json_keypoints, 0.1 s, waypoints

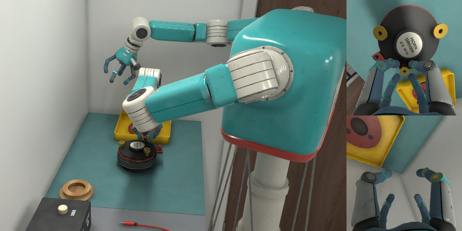R 662 -157 213, 40 11 -91, 89 18 42, 70, tips 0 -41 123, 42 0 123, 0 42 123, -41 0 123. L 437 -6 90, 0 -1 -100, 68 73 0, 30, tips 0 22 123, 22 0 123, 0 -22 123, -22 0 123. Base. Camera -169 1128 801, 37 -82 -44, -90 -44 7
{"right": {"points": [613.5, -170.0, 321.6, 621.9, -165.1, 193.7, 702.1, -148.6, 231.4], "thumb": [0.0, -41.4, 122.7], "index": [41.7, 0.0, 123.5], "middle": [0.0, 42.2, 123.0], "ring": [-41.0, 0.0, 122.7]}, "left": {"points": [436.6, -5.0, 209.8, 453.9, 12.3, 89.7, 419.8, -24.2, 89.9], "thumb": [0.0, 21.5, 122.9], "index": [21.6, 0.0, 122.7], "middle": [0.0, -21.8, 123.0], "ring": [-21.7, 0.0, 123.1]}, "base": [0.0, 0.0, 0.000]}

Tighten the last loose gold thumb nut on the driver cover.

{"right": {"points": [613.7, -169.7, 321.6, 621.4, -165.4, 193.6, 702.3, -148.7, 231.2], "thumb": [0.0, -41.5, 122.7], "index": [41.7, 0.0, 122.6], "middle": [0.0, 42.3, 122.9], "ring": [-41.1, 0.0, 122.8]}, "left": {"points": [436.6, -5.4, 208.5, 448.3, 15.6, 88.3, 425.7, -28.7, 88.7], "thumb": [0.0, 20.8, 122.9], "index": [21.4, 0.0, 122.7], "middle": [0.0, -22.6, 122.9], "ring": [-21.5, 0.0, 122.7]}, "base": [0.1, 0.1, -0.001]}
